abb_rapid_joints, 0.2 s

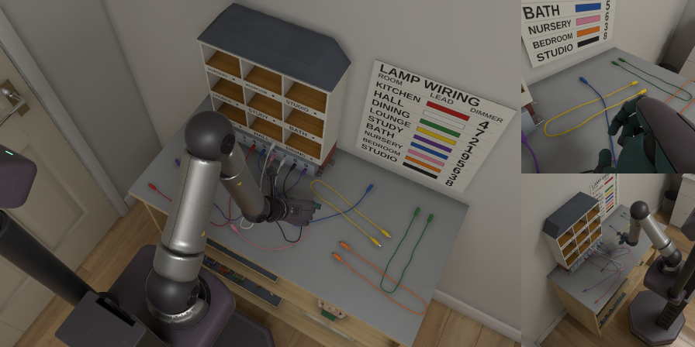R joints -5 44 -12 128 29 -35 47, 501 -94 88, 46 18 -87, 37 -93 1, 10, tips 18 29 107, 18 65 108, 6 43 74, -10 40 66, -21 39 59. Torso joints 735. Base. Camera -88 -370 1327, 43 30 -85, 51 -86 -5
MoveAbsJ [-5.0,43.7,-11.8,128.3,29.0,-35.0,47.2], vmax, fine, tool0;
g_MoveTo 9.6;
Set_thumb [17.7,29.4,106.7];
Set_index [17.7,64.5,107.7];
Set_middle [6.1,43.5,74.0];
Set_ring [-9.8,40.3,65.8];
Set_little [-21.5,39.4,59.2];
Set_torso [734.9];
Set_base [0.0,0.0,0.0];

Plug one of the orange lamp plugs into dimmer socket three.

MoveAbsJ [16.4,45.4,-9.7,131.2,-3.0,-42.7,53.8], vmax, fine, tool0;
g_MoveTo 10.0;
Set_thumb [17.7,29.3,106.7];
Set_index [17.6,64.1,107.7];
Set_middle [5.8,43.9,73.9];
Set_ring [-9.8,40.2,65.8];
Set_little [-20.8,39.0,59.3];
